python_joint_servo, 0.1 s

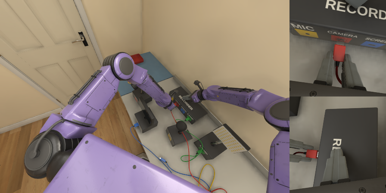R joints 107 10 21 69 35 -39 100, 631 -87 93, 18 58 -79, 91 -40 -9, 0. L joints 107 -1 31 89 41 15 94, 560 -20 45, 44 -36 -82, -63 -77 0, 20. Torso joints 824. Base. Camera 117 28 710, 54 22 -81, 38 -92 0
right.servo_j([1.873, 0.177, 0.363, 1.201, 0.618, -0.680, 1.746])
right.gripper.move(0.000)
left.servo_j([1.873, -0.021, 0.535, 1.555, 0.709, 0.270, 1.637])
left.gripper.move(0.020)
torso.move(0.824)
base.move(0.000, 0.000, 0.000)

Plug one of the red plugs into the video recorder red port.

right.servo_j([1.869, 0.176, 0.362, 1.198, 0.619, -0.684, 1.749])
left.servo_j([1.833, -0.029, 0.535, 1.514, 0.699, 0.271, 1.633])
left.gripper.move(0.000)
base.move(0.000, 0.000, 0.001)
